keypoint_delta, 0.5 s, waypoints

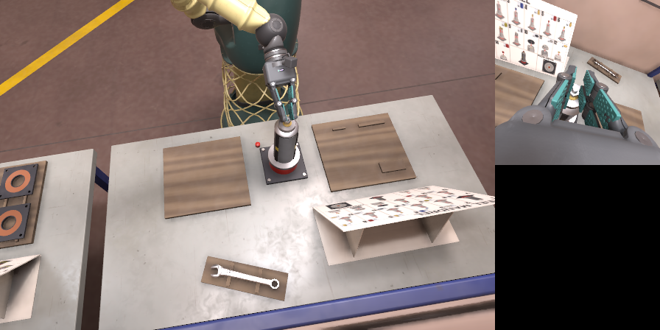R 71 694 508, 18 53 -83, -98 0 -21, 16. Base. Camera 993, -5 89 45, 100 6 0

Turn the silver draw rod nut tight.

R501500500525501506474501495 B500500500
